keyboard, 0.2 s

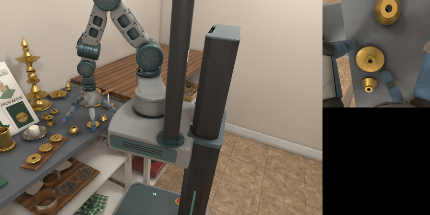R -291 595 904, 0 100 0, -31 0 95, 74, tips 0 -65 157, 123 0 139, 0 28 158, -123 0 139. Base. Camera 579, 3 49 87, 100 -6 0

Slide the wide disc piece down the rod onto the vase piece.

> f7 x9 thumb 0 3 0 middle 0 -3 0
